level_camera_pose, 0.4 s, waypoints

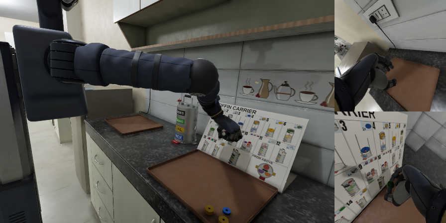R 292 300 716, 10 98 18, 86 0 -51, 9, tips 17 29 106, 18 62 108, 6 44 68, -10 41 60, -22 40 54. L -196 109 1244, 0 100 0, -4 0 -100, 31, tips 14 -23 124, 24 -70 125, 6 -70 125, -10 -40 66, -22 -39 60. Base. Camera 426, 1 23 97, 100 -4 0
R573575429510598518586500449009t500500500i500500500m500500500r500500500l500500500 L451527561500600500496500400031t500500500i500500500m500500500r500500500l500500500 B500500500

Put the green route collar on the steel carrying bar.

R564559448505598520597500475006t500501500i500496498r500500501l501500501
